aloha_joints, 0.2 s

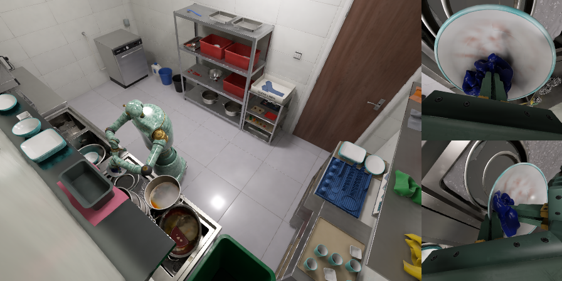R joints 68 19 -64 116 83 -116 142, 482 3 894, 38 27 -89, 32 86 40, 3. L joints 86 34 -80 103 106 -81 -21, 515 48 888, 9 -43 -90, 93 -30 23, 5. Torso joints 252. Base. Camera 619 1387 2499, -46 -46 -76, -71 70 1
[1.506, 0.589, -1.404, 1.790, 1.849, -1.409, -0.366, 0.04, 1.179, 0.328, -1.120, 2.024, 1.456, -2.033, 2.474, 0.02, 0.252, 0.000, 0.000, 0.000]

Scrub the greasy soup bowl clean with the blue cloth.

[1.524, 0.580, -1.378, 1.703, 1.904, -1.427, -0.440, 0.04, 1.170, 0.328, -1.111, 2.034, 1.449, -2.011, 2.454, 0.00, 0.253, 0.000, 0.000, 0.000]
